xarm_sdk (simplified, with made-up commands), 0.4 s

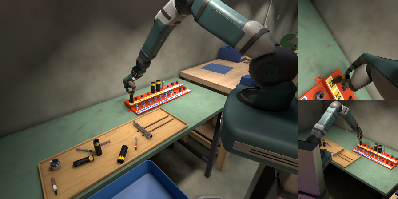R 686 -152 111, -1 -10 -99, 99 -12 0, 7, tips 15 32 124, 16 64 125, 7 44 66. Base. Camera 147 557 554, 44 -75 -49, -87 -49 -3
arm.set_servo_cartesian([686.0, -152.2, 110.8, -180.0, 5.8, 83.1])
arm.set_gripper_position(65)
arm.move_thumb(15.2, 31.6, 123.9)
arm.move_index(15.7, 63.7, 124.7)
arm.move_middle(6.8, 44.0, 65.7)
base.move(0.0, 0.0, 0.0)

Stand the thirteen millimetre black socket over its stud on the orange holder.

arm.set_servo_cartesian([686.4, -152.6, 131.8, -180.0, 6.1, 83.4])
arm.set_gripper_position(0)
arm.move_thumb(16.6, 39.9, 122.5)
arm.move_index(16.1, 56.2, 123.3)
arm.move_middle(6.8, 45.2, 63.2)
base.move(0.1, 0.0, 0.0)
